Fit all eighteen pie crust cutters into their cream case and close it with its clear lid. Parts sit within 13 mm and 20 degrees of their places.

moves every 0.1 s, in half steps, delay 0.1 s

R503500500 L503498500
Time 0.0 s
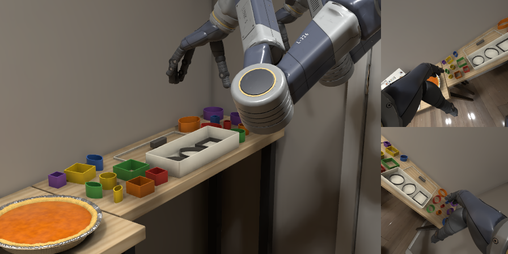C518 R555582670500600500414500550096t515488623i521606624m504606625r487607622l472604602e580570595 L505576573500600500586500450096t515512623i521394624m504394625r487393622l472396602e528565493

Lm500502500
Li498500500m500519499r500511501l500502501
Li496500500m500544485r500542494l502524507
Li495500500m501554462r502563467l506554496
Lm502539457r503549448l507560468
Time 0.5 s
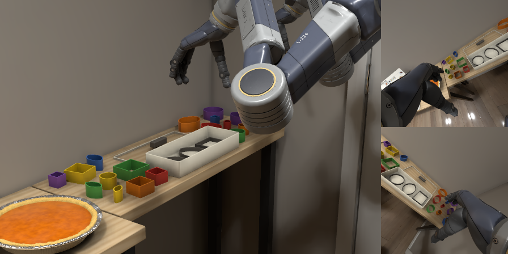C518 R555582670500600500414500550096t515488623i521606624m504606625r487607622l472604602e580570595 L504575573500600500586500450085t515512623i518395624m504430616r487425619l473413608e528565493

Li498500500m502516471r502521458l505536455
Ll501510466
Lm500501494l500499485
Lm500500495r500500498l501500496
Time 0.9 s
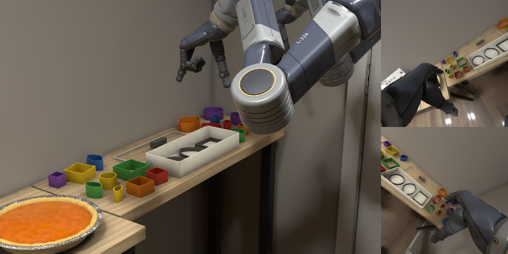C518 R555582670500600500414500550096t515488623i521606624m504606625r487607622l472604602e580570595 L504575573500600500587500450072t515512623i515395624m506457579r490461570l479462564e528565493

Rm500498500 Lr500500498l501500498
Ri498500500m500481499r500489501l500498501 Lr500500498
Ri496500500m500456485r500458494l502476507 Lr500500498
Ri495500500m502446462r502437467l506446496 Ll500499499
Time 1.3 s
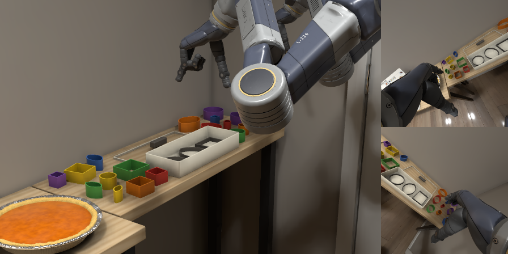C518 R555582670500600500414500550096t515488623i520606624m504592625r487598623l472602604e580570595 L504575573500600500586500450072t515512623i515394624m506456574r490461568l479462560e528565493

Rm502461457r503451448l507440468 Lr500499499
Ri498500500m502484471l505464455 Lr500499499
Rl501490466
Rm500499494l500501485
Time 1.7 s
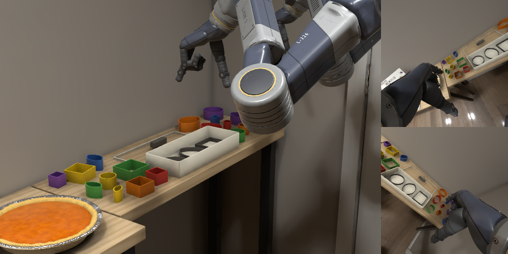C518 R555582670500600500414500550071t515488623i516605624m506544580r490539572l479537569e580570595 L504575573500600500586500450072t515512623i515394624m506456574r490460567l479461560e528565493

Rm500500495r500500498l501500496
Rr500501496l500501497
R505500503503500500500r500501496l500500499
R509500511504502499500l500501499
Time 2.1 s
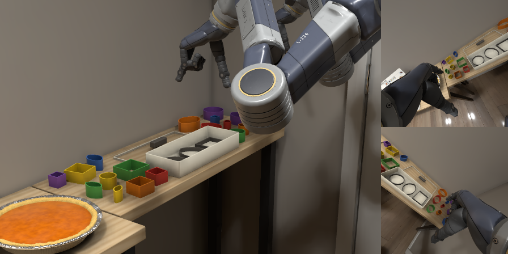C518 R555582670500600500414500550072t515488623i515606624m506544574r490540568l479539560e580570595 L504575573500600500586500450072t515512623i515394624m506456574r490460567l479461560e528565493

R511500517507504499500e510516513
R515502522510504500500e518526516
R520504528512504498500e522530518
R522502534516506498500e527534522
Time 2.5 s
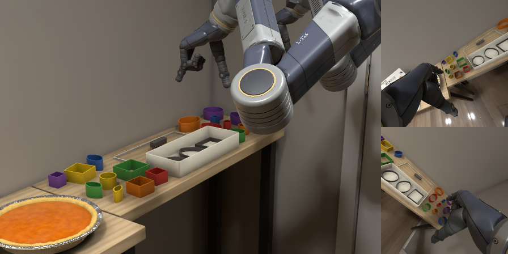C518 R557583674501600506415498552072t515488623i515606624m506544574r490540566l479539560e582574597 L504575573500600500586500450072t515512623i515394624m506456574r490460567l479461560e528565493

R523502535519506498500e535538521
R526504536519506498500e541542523
R527504537520506497500e548544525
R529506536522504498500e557546526
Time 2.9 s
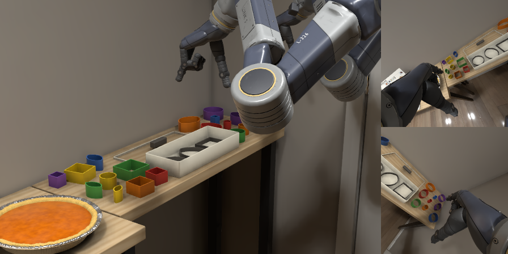C518 R561583682504598520417492555072t515488623i515606624m506544574r490540566l479539560e589582602 L504575573500600500586500450072t515512623i515394624m506456574r490460567l479461560e528565493

R529508533522502498500e564544526
R531508529520500497500e571542525
R531512524520500497500e579540522
R532516518519498495500e586536518
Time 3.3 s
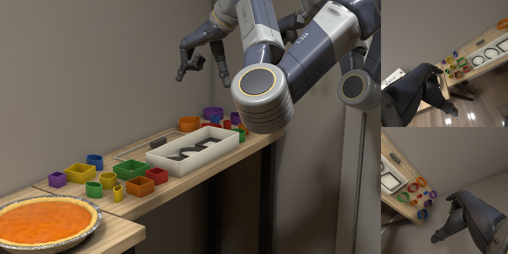C518 R567585690506593535418485555072t515488623i515606624m506544574r490540566l479539560e603592608 L504575573500600500586500450072t515512623i515394624m506456574r490460567l479461560e528565493

R530520512516496495500e592530516
R529526505513494497500e597522510
R530534496510492497500e602516503
R533536487506492498500e604510499
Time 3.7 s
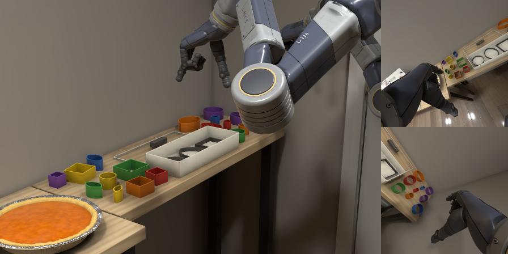C518 R573590692508589546415482550072t515488623i515606624m506544574r490540566l479539560e623598611 L505575574500600500586500450072t515512623i515394624m506456574r490460567l479461560e528565493

R534542478502490499500
R533546471498490497500
R534548463493492498500e596484482
R536552456490492500500e593476475
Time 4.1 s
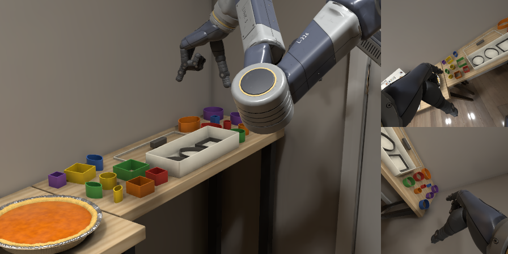C518 R580599687507588547412483544072t515488623i515606624m506544574r490540566l479539560e647599610 L505575574500600500586500450072t515512623i515394624m506456574r490460567l479461560e528565493

R540554450486494501500e589470470
R539550443483494501500e580466469
R541546439481496502500e573462467
R541544436480498501500e567458465
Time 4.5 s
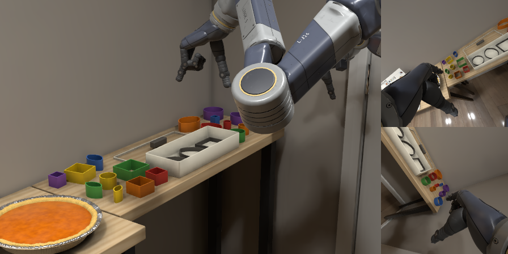C518 R589611676504593537410488541072t515488623i515606624m506544574r490540566l479539560e667592604 L505575574500600500586500450072t515512623i515394624m506456574r490460567l479461560e528565493

R539540436478500502500
R537534437477502503500
R535530439477504503500
R531524442480506503500
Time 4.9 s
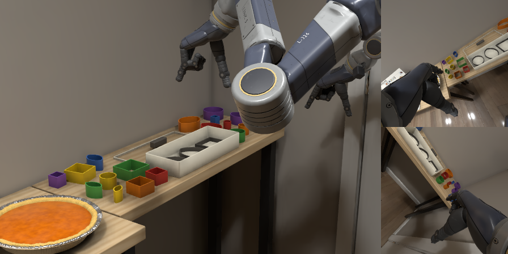C518 R597620661503598521410493543072t515488623i515606624m506544574r490540566l479539560e681582597 L505575573500600500586500450072t515512623i515394624m506456574r490460567l479461560e528565493

R528520445480506503500
R524514450482504504500
R520510458484504502500
R518508465487504503500
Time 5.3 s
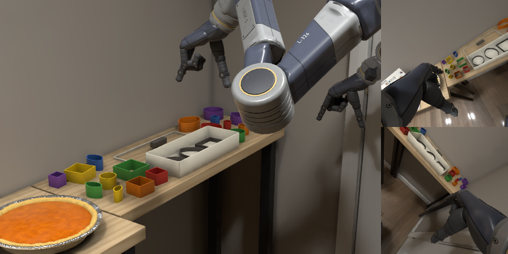C518 R602624649501600507412497547072t515488623i515606624m506544574r490540566l479539560e688573591 L504575573500600500587500450072t515512623i515394624m506456574r490460567l479461560e528565493

R514506473490504503500
R511504481493504501500
R507502489
R503500495
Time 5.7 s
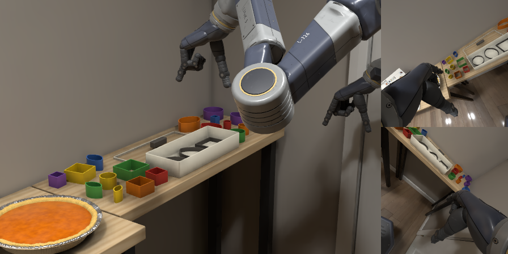C518 R605625644500600501414500550072t515488623i515606624m506544574r490540566l479539560e691568587 L505575574500600500586500450072t515512623i515394624m506456574r490460567l479461560e528565493

hold
R503500500498500501500
R503500500
hold
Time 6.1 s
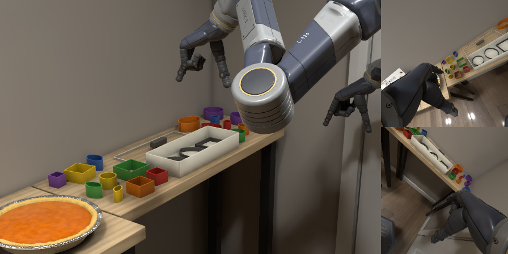C518 R605625644500600500414500550072t515488623i515606624m506544574r490540566l479539560e691567587 L504575573500600500586500450072t515512623i515394624m506456574r490460567l479461560e528565493

L504498502
L505498506503502500500
L508496514507504499500e505514509
L511492524512506498500e508522517
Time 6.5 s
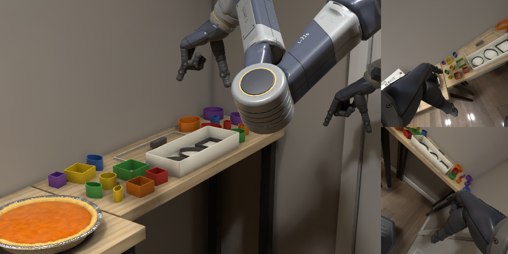C518 R605625643500600500414500550072t515488623i515606624m506544574r490540566l479539560e691567587 L505575575500600502586501449072t515512623i515394624m506456574r490460567l479461560e528565493

L515490532514508499500e510526523
L519488536517508499500e514532524
L522486541522510498500e519538531
L523484545523510497500e523542535
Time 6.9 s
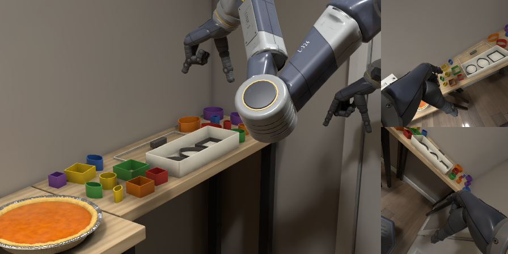C518 R605625644500600500414500550072t515488623i515606624m506544574r490540566l479539560e691567587 L508573582502599513583506444072t515512623i515394624m506456574r490460567l479461560e530570498

L526482548525510496500e530546540
L527482547527510496500e538548541
L529482546530508496500e546552542
L529482543531506494500e553552544
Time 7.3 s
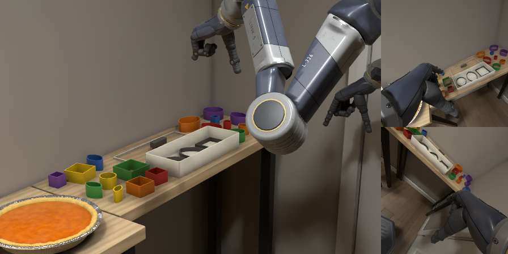C518 R605625644500600500413500550072t515488623i515606624m506544574r490540566l479539560e691567587 L513569594506595532579515440072t515512623i515394624m506456574r490460567l479461560e536580506

L527486537531506494500e563550544
L525492531529504492500e572548540
L524498527528500490500e578544537
L521504519525498490500e587538533
